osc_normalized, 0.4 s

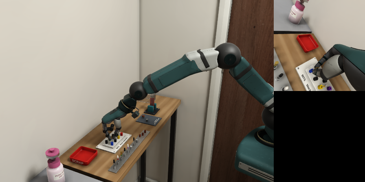R 572 438 55, 0 0 -100, 78 63 0, 0, tips 15 37 124, 16 56 125, 6 44 69. Camera -141 1071 661, 62 -69 -39, -74 -67 0

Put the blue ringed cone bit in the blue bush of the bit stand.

[-0.004, 0.002, -0.019, 0.000, 0.000, 0.000, 0.94, -0.001, -0.030, 0.006, 0.001, 0.031, 0.004, 0.000, 0.000, 0.000]
